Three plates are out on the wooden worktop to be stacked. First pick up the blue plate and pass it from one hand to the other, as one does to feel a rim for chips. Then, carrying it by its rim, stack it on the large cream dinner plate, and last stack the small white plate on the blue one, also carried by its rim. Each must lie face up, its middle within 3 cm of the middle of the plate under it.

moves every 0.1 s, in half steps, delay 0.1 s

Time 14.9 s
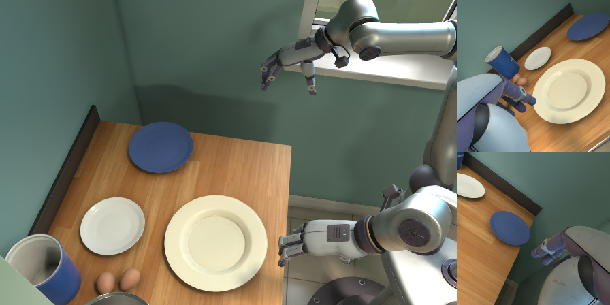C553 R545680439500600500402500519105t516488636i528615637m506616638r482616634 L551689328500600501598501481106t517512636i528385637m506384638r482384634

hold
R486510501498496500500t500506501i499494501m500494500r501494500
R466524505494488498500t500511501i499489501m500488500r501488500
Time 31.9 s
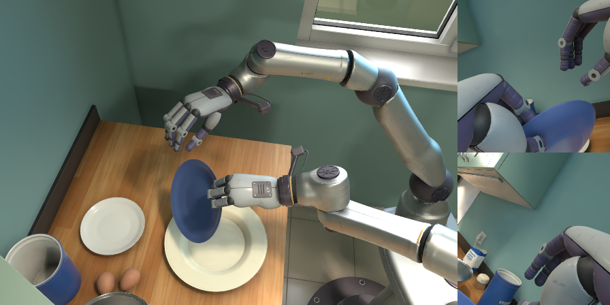C553 R478678385450572453441431458029t517528636i524574638m505574638r486574634 L501692364441577524580555524000t517457636i523442637m506444636r488444633

R455586488506512498500 L515540493469504511500
R457590491506508496500 L513538491471504508500
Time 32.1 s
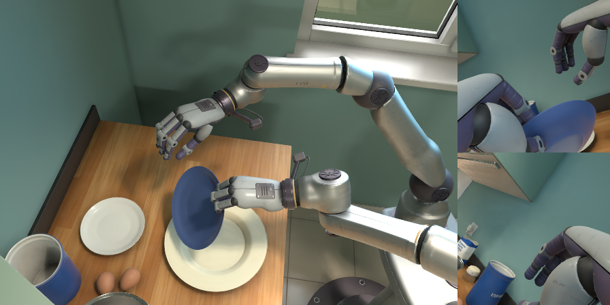C553 R473685384445572458439431461029t517528636i524574638m505574638r486574634 L502696363438577516578560516000t517457636i523442637m506444636r488444633

R455592492506508496500 L513536493475504508500
R457592489506508496500 L515540493481504508500
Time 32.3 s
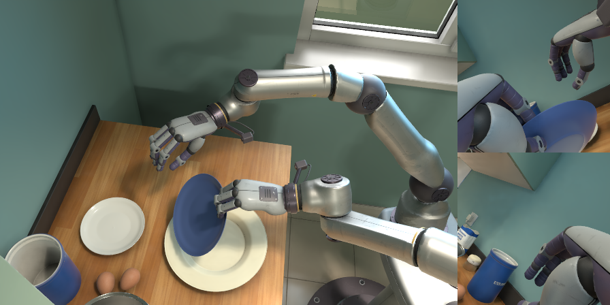C553 R468695383445574461437433461029t517528636i524574638m506574638r486574634 L504700361436576508577564508000t517458636i523442637m506444636r488444634

R459590489506508496500 L518544497486504505500
R459588491506508496500 L520546498492502503500
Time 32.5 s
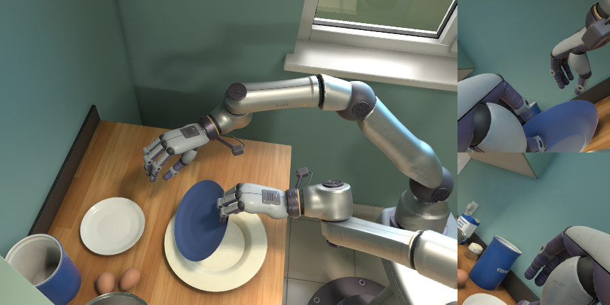C553 R463706382445576464435435462029t517528636i524574638m506574638r486574634 L505705360434575503575566502000t517458636i523442637m505444636r488443634

R459588489506508498500 L522546498
R465580491504506500500 L526546500t501476489r500503499
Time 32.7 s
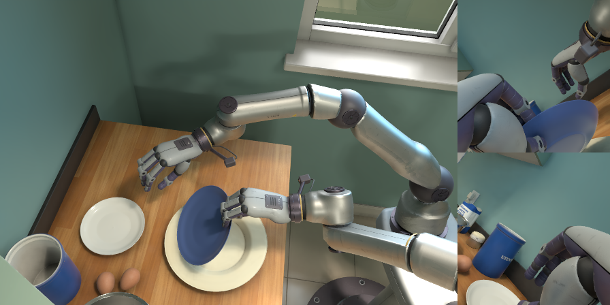C553 R459716381446578468432437462029t517528636i524574638m506574638r486574634 L507710360433574501574567499000t517458636i523442637m505444636r488443634

R471570490502504500500 L528550500
R479556494 L528552500
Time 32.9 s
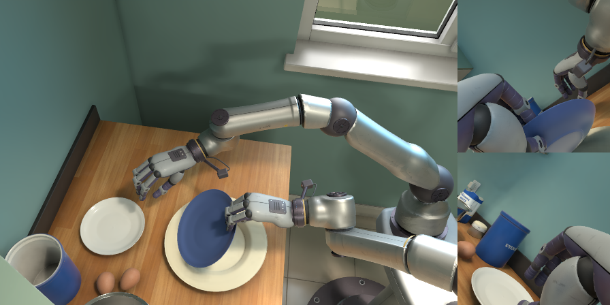C553 R455724380445578470431438463029t517528636i524574638m506574638r486574634 L510715360433574501574567499000t517457636i523442637m506444636r488443634

R485540493 L524552498
R494520498 L520550498
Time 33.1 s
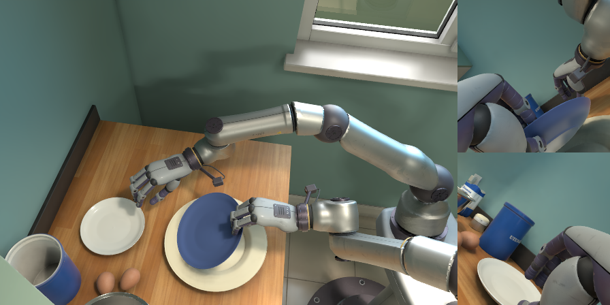C553 R453731379445579471431438463029t517528636i524574638m506574638r486574634 L513720360433574501574567499000t517458636i523443637m505444636r488444634

R498506498 L518548499
L514546501
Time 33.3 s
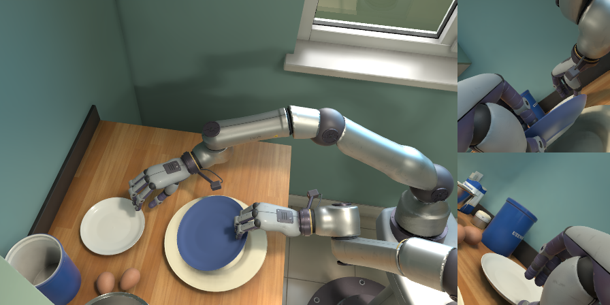C553 R452734379445578471431438463029t517528636i524574638m506574638r486574634 L515726360433574501574567499000t517458636i523443637m506444636r488444634

L510542499
L508534499
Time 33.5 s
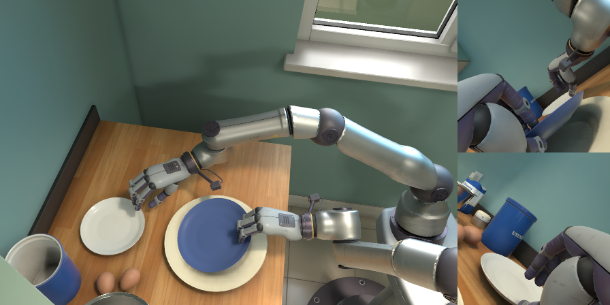C553 R452734379445578471431438463029t517528636i524574638m505574638r486574634 L517731360433574501574567499000t517458636i523443637m505444636r488444633

L506524500t501474489i499514494
L504514502
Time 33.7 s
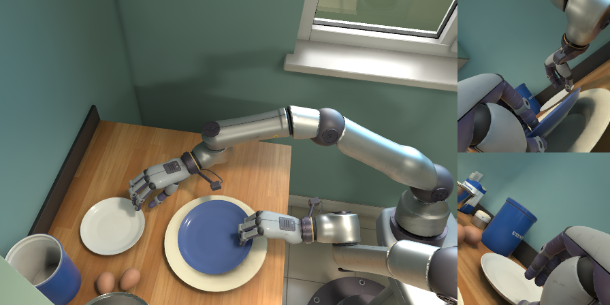C553 R452734379445578471431438463029t517528636i524574638m505574638r486574634 L518735360433574501574567499000t517458636i523444637m505444636r488445633

L500506500
hold
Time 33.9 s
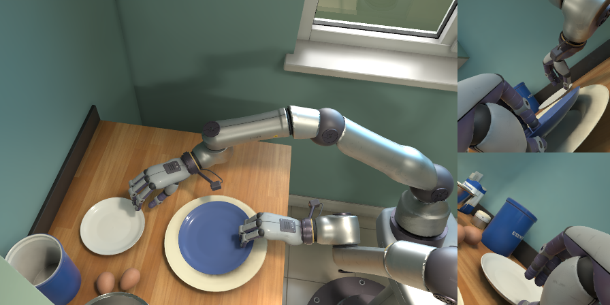C553 R452734379445578471431438463029t517528636i524574638m505574638r486574634 L518737360433574501574567499000t517458636i523444637m505444636r488445633

hold
L500496500t501480492i499510495m500503498
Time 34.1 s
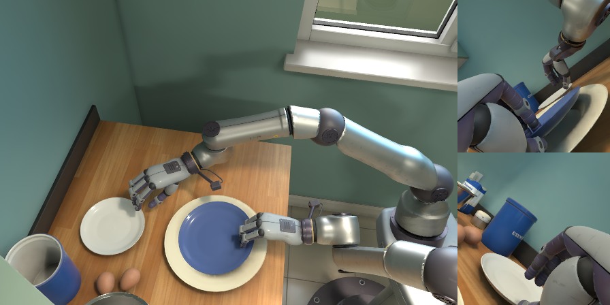C553 R452734379445578471431438463029t517528636i524574638m505574638r486574634 L518737360433574501574567499000t517459636i523444637m506445636r488445633

L500494500t500493498i500503499m500501500r500501500
L500494500t500501500i500499500m500499500r500499500
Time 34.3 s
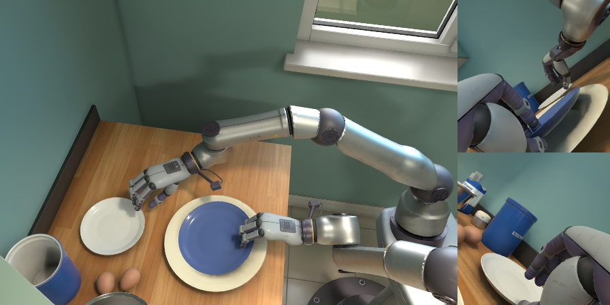C553 R452734379445578471431438463029t517528636i524574638m506574638r486574634 L518737360432574500574568499000t517459636i523444637m505445636r488445633

L500494500t500501500i500499500m500499500r500498500
L500494500t500501500i500498500m500498500r500497500
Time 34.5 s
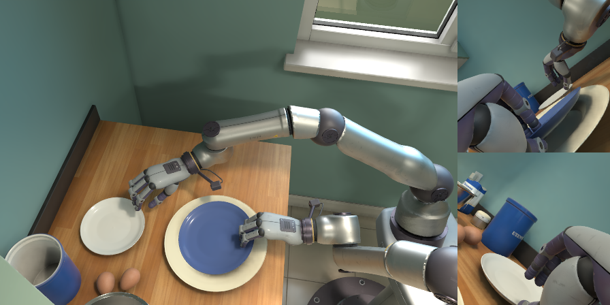C553 R452734379445578471431438463029t517528636i524574638m506574638r486574634 L518736360433574501574567499000t517461637i523443637m506444636r488445633

L502494500t500501499i500497500m500497500r500497500
L504492500t500504499i501492500m500492500r499493500
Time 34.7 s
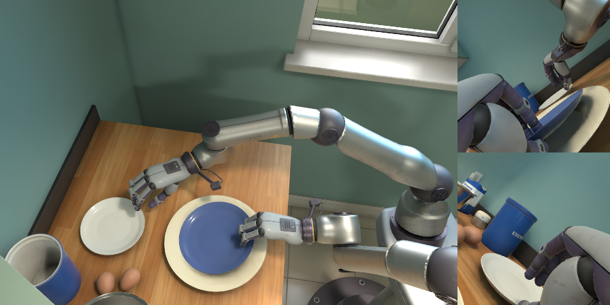C553 R452734379445578471431438463029t517528636i524574638m506574638r486574634 L518735360433574501574567499003t517462637i523442637m506443636r488443633

L506492500t500509499i501488500m500487501r499487500
L510492501t500508500i501489501m500488502
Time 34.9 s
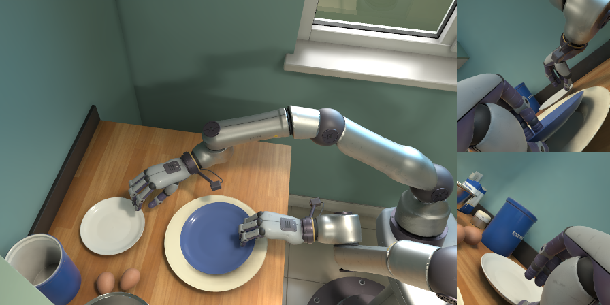C553 R452734379445578471431438463029t517528636i524574638m505574638r486574634 L519735360433574501574567499009t516465637i523440637m506440636r487440633

L512492501t500506500r499491500
L516490499
